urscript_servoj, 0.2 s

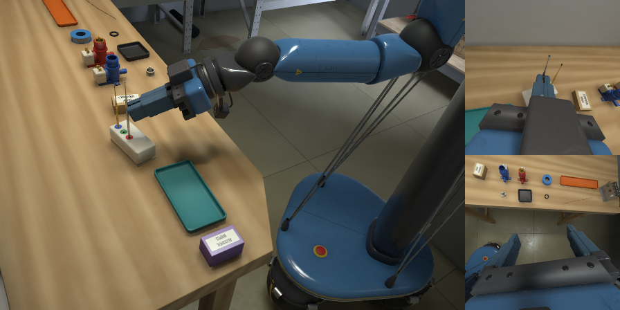R joints -22 31 92 9 -93 137, 640 50 248, 41 34 -85, 87 -42 25, 94. L joints 36 -2 94 0 -27 0, 521 537 96, 73 53 -42, 59 -81 0, 3. Torso joints 768. Camera 217 988 514, 19 -71 -68, -92 -38 13
servoj([-0.3864, 0.5488, 1.6114, 0.1595, -1.6205, 2.3945]) # right
rq_move(0) # right
servoj([0.6290, -0.0330, 1.6359, -0.0017, -0.4705, 0.0012]) # left
rq_move(248) # left
set_torso([0.768])

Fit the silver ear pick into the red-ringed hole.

servoj([0.6288, -0.0347, 1.6272, -0.0019, -0.4599, 0.0014]) # left
rq_move(255) # left
